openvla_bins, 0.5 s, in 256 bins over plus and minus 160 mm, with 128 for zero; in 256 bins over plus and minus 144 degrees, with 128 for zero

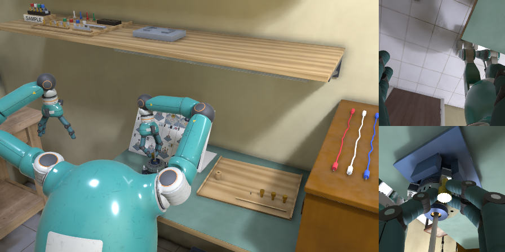R -167 125 1571, 10 98 19, 82 -19 54, 8, tips 0 -12 145, 12 13 146, -12 13 146. L -563 34 1497, 0 89 46, 98 10 -20, 126, tips 0 75 145, 12 -74 147, -12 -74 147. Camera 1815, 0 -89 -46

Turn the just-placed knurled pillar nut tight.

128 128 129 133 182 138 0 128 128 127 128 128 128 128 126 128 128 128 128 128 128 128 255 128 128 128 128 128 128 128 128 128
